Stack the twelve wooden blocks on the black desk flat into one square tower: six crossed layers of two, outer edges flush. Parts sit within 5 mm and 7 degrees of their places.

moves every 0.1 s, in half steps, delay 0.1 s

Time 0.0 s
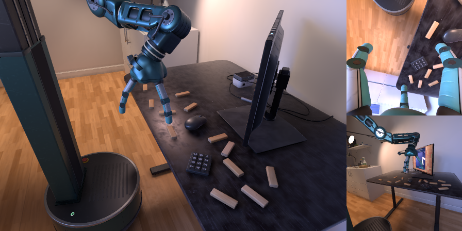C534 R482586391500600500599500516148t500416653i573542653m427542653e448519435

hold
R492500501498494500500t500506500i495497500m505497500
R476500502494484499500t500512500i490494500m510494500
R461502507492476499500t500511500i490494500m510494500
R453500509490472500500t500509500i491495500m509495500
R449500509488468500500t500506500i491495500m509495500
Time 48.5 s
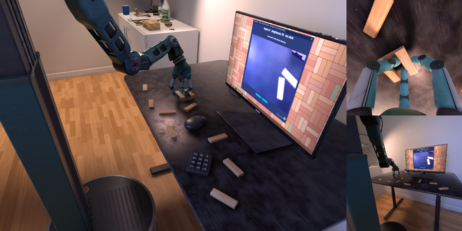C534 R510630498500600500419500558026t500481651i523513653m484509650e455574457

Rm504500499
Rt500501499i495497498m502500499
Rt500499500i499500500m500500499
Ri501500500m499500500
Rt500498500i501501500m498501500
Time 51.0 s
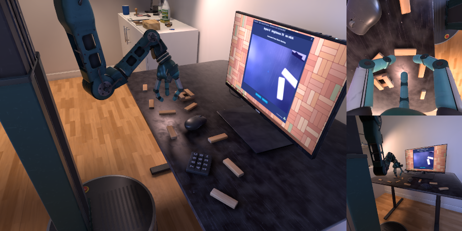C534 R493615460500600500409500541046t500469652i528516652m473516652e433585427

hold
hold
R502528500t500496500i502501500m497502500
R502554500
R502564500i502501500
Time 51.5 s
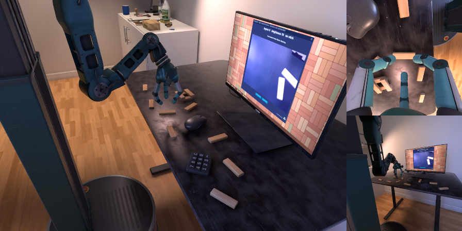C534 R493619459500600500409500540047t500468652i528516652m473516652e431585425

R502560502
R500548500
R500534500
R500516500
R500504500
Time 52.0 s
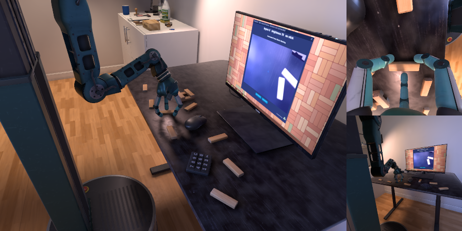C534 R493633459500600500409500540053t500465652i530517652m470517652e428585423

hold
Rm500500501
Rt500502501i498499501m501499501
Rt500508500i494496500m506496500
Rt500512500i490494500m510494500
Rt500511500i489494500m510494500
Rt500503499i496498499m504498499
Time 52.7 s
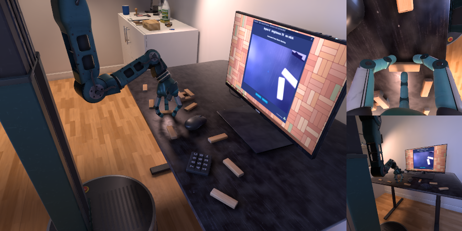C534 R493633459500600500409500540041t500472652i526515652m475515652e428585423

R498504500500500500500t500505498i493496497m507496497
R500500500t500505497m508495496
R502472504500498500500t500506498
R511444515500494500500i495497498
R531440542500486500500
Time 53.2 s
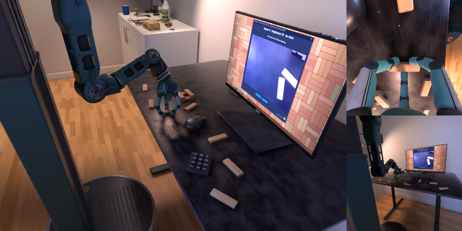C534 R493631459500600500408500540029t500479651i519511651m478513652e428585423

R550450567500480500500
R561464582500478500500
R564478586500478500500i497499499
R566486586500480500500
R563492580500480500500
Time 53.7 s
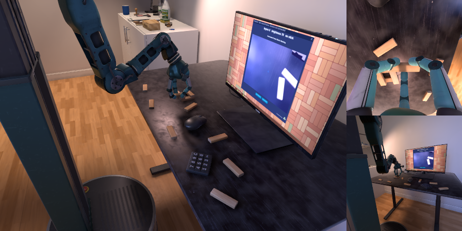C534 R506619477500600500403500524028t500480651i518510650m477513652e444583438

R548504565500482500500
R533516546502486498500
R517514523
R504504506i496499499m509495497
Ri496500499
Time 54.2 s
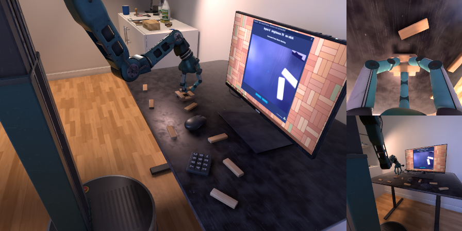C534 R518621492500600500400500510028t500480651i518510650m477513652e454578449

Ri496500499
R500504500t500502500i496500499m510495496
R500516500i496500499
R500530500i496500499
R498530498t500502499i496500499
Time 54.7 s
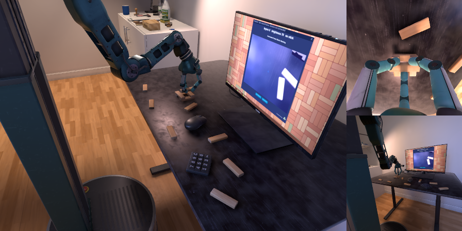C534 R518622492501600500401501510028t500480651i518510651m477513652e454578448

R500522500i496501499
R500512500i496501499
Ri496501498
Ri496501498
Ri496501499
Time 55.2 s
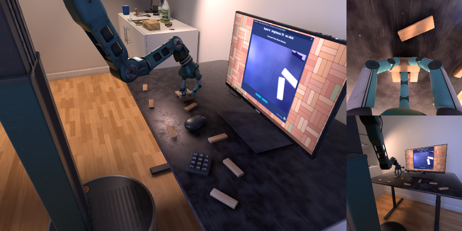C534 R518627492501600500401501510028t500480651i518510651m477513652e453578448

Rt500501499i497501499m507496497
Rt500501500i499500500m502499499
Rt500499500i501500500m499500500
Ri501501500
Rt500497500i502501500m499501500
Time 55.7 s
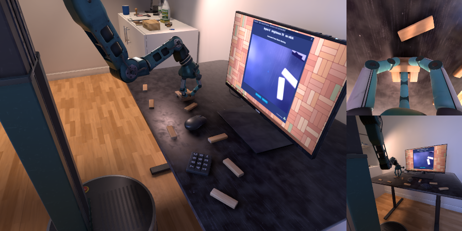C534 R518627492501600500401501510029t500480651i518510650m476514652e453578448

Rt500497500i503501500m498501500
Rt500493501i506503501m495503500
Rt500493501i506503501m496502500
Rt500494501i505503502m499501500
Ri504502501
